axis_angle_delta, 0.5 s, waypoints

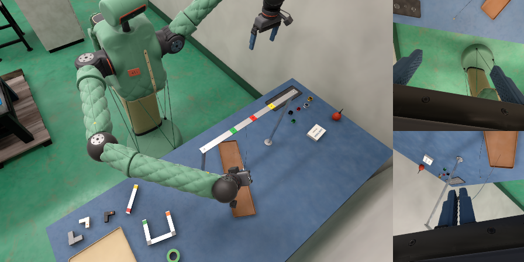R 962 105 328, -25 72 -65, -53 -66 -54, 5. L 584 452 594, 0 0 -100, 0 -100 0, 110. Camera 1186 -267 1204, -48 30 -83, 53 85 0

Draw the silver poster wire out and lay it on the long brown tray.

right position: 2.3 -1.2 -4.3; rotation: -0.75 -0.64 0.15 2.6; gripper: 0.0
left position: 0.0 0.0 0.0
